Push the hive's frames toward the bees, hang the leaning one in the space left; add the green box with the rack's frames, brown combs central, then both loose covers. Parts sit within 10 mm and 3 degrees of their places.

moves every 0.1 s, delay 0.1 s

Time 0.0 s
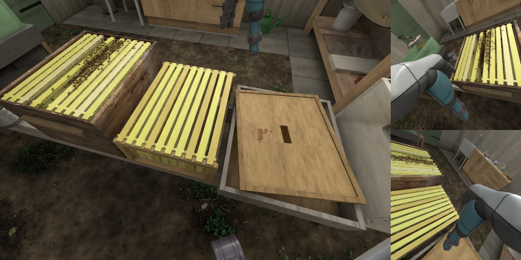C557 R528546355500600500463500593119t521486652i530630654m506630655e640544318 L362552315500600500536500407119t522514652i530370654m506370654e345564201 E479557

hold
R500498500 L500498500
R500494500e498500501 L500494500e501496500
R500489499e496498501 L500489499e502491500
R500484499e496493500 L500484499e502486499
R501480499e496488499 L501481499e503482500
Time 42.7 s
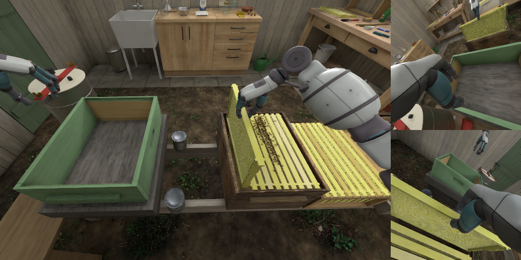C549 R553613372494600499400494497007t522540653i524579654m509556578e637590285 L363583361500600500419500442059t522482653i530403655m506403654e332553240 E500549

R499503500
hold
hold
R500505499
R500513500
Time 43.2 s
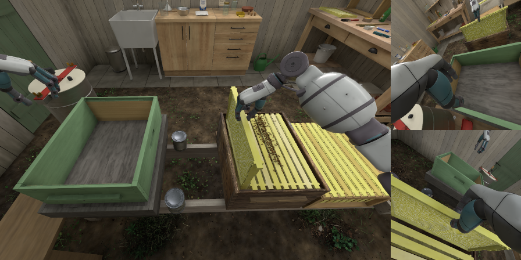C549 R553616372494600499400494497007t522540653i524579654m509556578e636591284 L363583361500600500419500442059t522482653i530403655m506403654e332553240 E500549

R500522500
R500527500
R500535500
R500541500
R500544500
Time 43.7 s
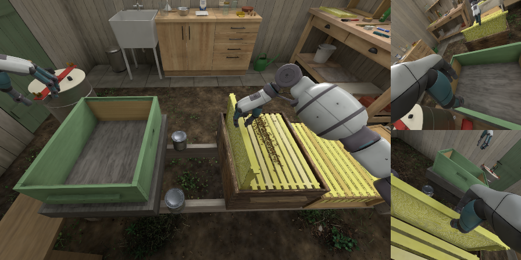C549 R553628372494600499400494497007t522540653i524579654m509556578e635595282 L363583361500600500419500442059t522482653i530403655m506403654e332553240 E500549

R500544501e495513494
R500539500e495510496
R500533500e495509497
R500527499500500499500
R500525499
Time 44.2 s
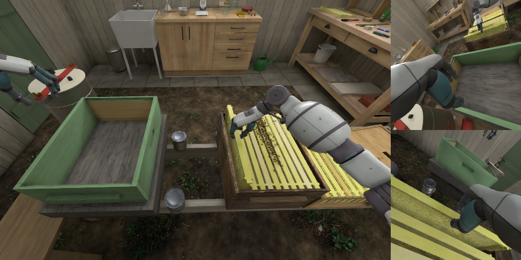C549 R553650372494600499400494497007t522540653i524579654m509556578e632602279 L363583361500600500419500442059t522482653i530403655m506403654e332553240 E500549

R500519499
R500516499
R500512499
R500510499
R500507500
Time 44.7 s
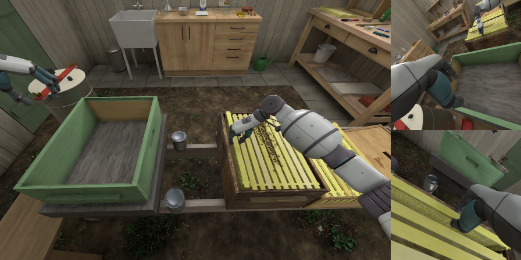C549 R553660372494600498400494497007t522540653i524579654m509556578e630606278 L363583361500600500419500442059t522482653i530403655m506403654e332553240 E500549

R500506500
R500505502
R500506503
R499507501
R499505498501500500500t506536484
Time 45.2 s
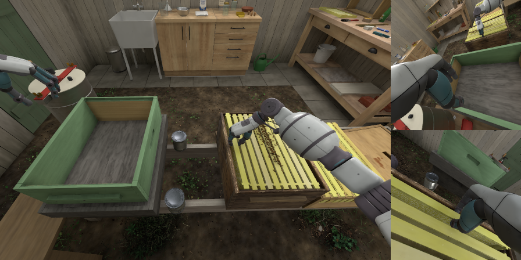C549 R553664373494600499400494497007t522540653i524578654m509556578e629607278 L363583361500600500419500442059t522482653i530403655m506403654e332553241 E500549

R499506498
R498507498501500500500
hold
hold
hold
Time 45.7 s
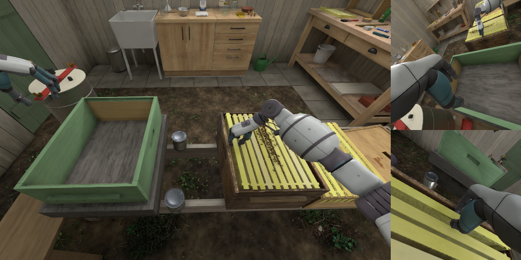C548 R553665373493600501400493498008t522539653i524577654m509556578e629608277 L363583361500600500419500442059t522482653i530403655m506403654e332553241 E500549

R499506499t503520494i503483494
R500504500t499500500i499500500
R500503500t500499500i500501500
R499502500500500498500
R499502500500500496500t500499500i500502500
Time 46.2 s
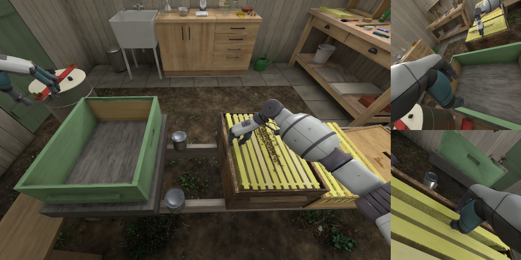C548 R554665373493600500400493497009t522537653i524577654m509556578e629608277 L363583361500600500419500442059t522482653i530403655m506403654e332553241 E500549

R498502499500500493500
R498502499500500489500t500497499i499505500
R498501499500500485500i499507500
R499502500500500484500
R500502500500500487500i499508501
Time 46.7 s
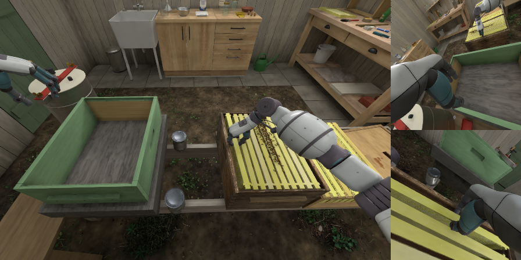C548 R554664373507600501400507497012t521534652i524577653m509556578e629605280 L363583361500600500419500442059t522482653i530403655m506403654e332553241 E500549

R502503500500500492500
R503503499i499509502
R503504499
R502503499t500500501i499507502
R500495500
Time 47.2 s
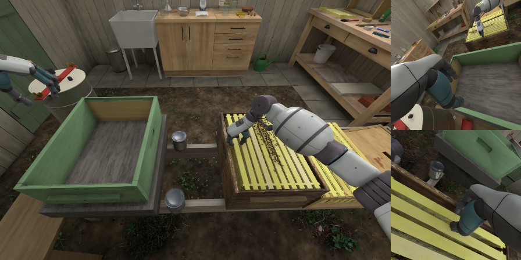C548 R555664373518598501402518497015t521534652i523582654m509556578e629604283 L363583361500600500419500442059t522482653i530403655m506403654e332553241 E500549

R498485500
R493473500e503489507
R489466499t500499500i500498500m500499504e503487509
R487464499i500496500m500498508
R487467499m500498509
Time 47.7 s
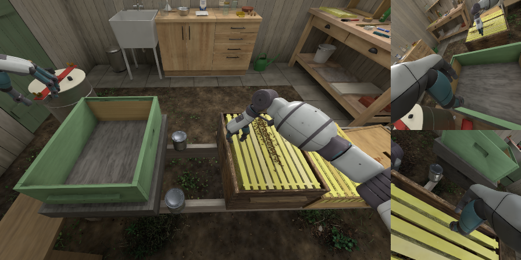C549 R553654373519598501402519497018t521533653i522587655m509556579e630600284 L363583361500600500419500442059t522482653i530403655m506403654e332553241 E500549

R489474500m499499509
R491481500m499500506
R496490500m500500503
Rm500501502
Rt500501500
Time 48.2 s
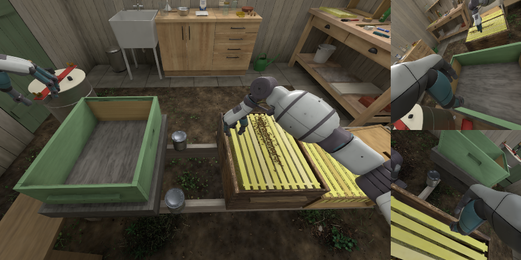C549 R548642372519598501402519497016t521533653i523583655m508554591e629597288 L363583361500600500419500442059t522482653i530403655m506403654e332553241 E500549

R500501500
hold
hold
hold
hold
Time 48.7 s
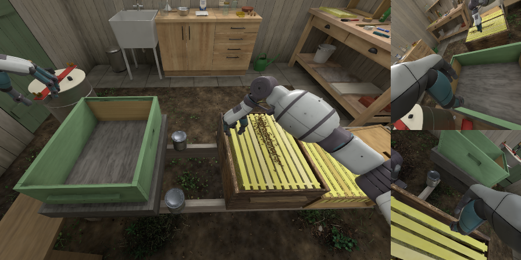C549 R548642372519598501402519497015t521534653i523583655m509554592e629597288 L363583361500600500419500442059t522482653i530403655m506403654e332553241 E500549

hold
hold
hold
Rt500498500i500502500m500500501
Rt500489502i500514502m499501513
Rt500472503i503529502m498512538
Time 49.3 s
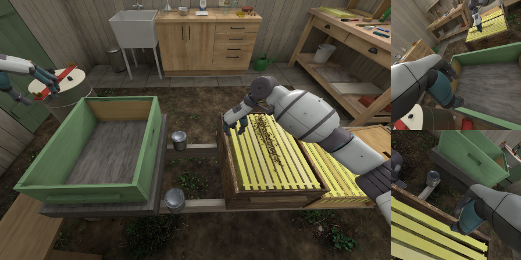C549 R548642372519598501402519497017t521532653i523585655m508554593e629597288 L363583361500600500419500442059t522482653i530403655m506403654e332553241 E500549

Rt500461500i503537499m497547556
Rt501467497i505530496m498571544
Rt500480496i505517496m499561520
Rm501528502
Rm500510500
